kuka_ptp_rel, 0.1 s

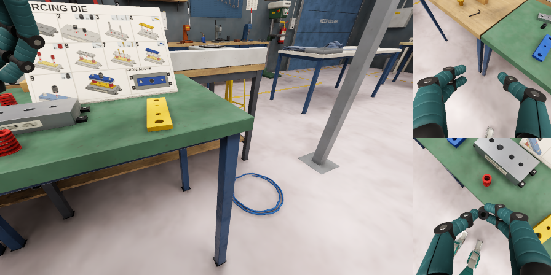R joints 81 46 -51 116 -118 88 -36, 493 -37 1008, 44 23 -87, 45 -89 -1, 9, tips 0 -14 146, 12 12 147, -12 14 147. L joints 19 90 4 128 -124 79 -24, 469 437 1050, 66 25 -71, 35 -94 -1, 57, tips 0 37 145, 12 -36 146, -12 -36 146. Torso joints 470. Base. Head -46 32. Camera 170 -64 1042, 59 -61 -52, -72 -70 0

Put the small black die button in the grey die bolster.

R: PTP_REL {A1 0.01, A2 -0.05, A3 -0.02, A4 -0.10, A5 -0.01, A6 -0.02, A7 -0.05}
R: GRIP(0.0)
L: PTP_REL {A1 0.09, A2 -0.03, A3 -0.12, A4 -0.08, A5 -0.01, A6 -0.03, A7 -0.05}
L: GRIP(57.1)
SET_base({forward 7.7, left 17.5, turn_left -2.14})
